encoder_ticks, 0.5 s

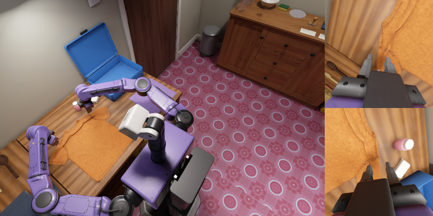R joints 104 13 75 59 -58 -85 -6, 678 -62 100, 31 6 -95, 93 -25 28, 39. L joints 102 35 80 70 -62 -88 -13, 676 217 97, 30 -4 -95, -92 -28 -28, 36. Torso joints 607. Base. Camera -128 196 1085, 33 -45 -83, -83 -56 -3
3231,2199,2902,2718,1393,1077,1981,39,3209,2449,2953,2847,1346,1045,1899,36,607,0,0,2048

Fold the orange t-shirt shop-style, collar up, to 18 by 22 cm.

3298,2232,2856,2905,1435,1050,2271,36,3208,2399,2943,2818,1356,1090,2016,27,607,0,0,2048
